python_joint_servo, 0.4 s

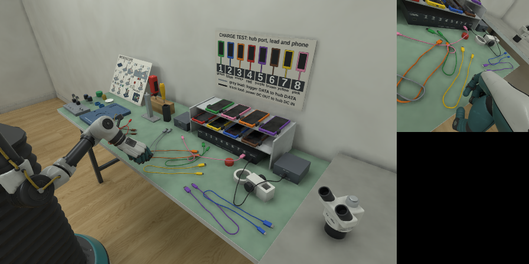R joints -6 20 109 -15 -87 82, 375 -415 806, 14 4 -99, 25 -97 0, 13, tips 18 27 107, 17 66 108, 6 43 74, -10 40 66, -21 39 60. Torso joints 359. Base. Camera -262 -978 1442, 78 35 -52, 39 -92 -4
arm.servo_j([-0.106, 0.353, 1.902, -0.264, -1.517, 1.439])
arm.gripper.move(0.013)
arm.move_thumb(0.018, 0.027, 0.107)
arm.move_index(0.017, 0.066, 0.108)
arm.move_middle(0.006, 0.043, 0.074)
arm.move_ring(-0.010, 0.040, 0.066)
arm.move_little(-0.021, 0.039, 0.060)
torso.move(0.359)
base.move(0.000, 0.000, 0.000)

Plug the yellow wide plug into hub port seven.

arm.servo_j([-0.111, 0.370, 1.936, -0.248, -1.548, 1.438])
arm.move_index(0.018, 0.067, 0.108)
arm.move_ring(-0.010, 0.041, 0.065)
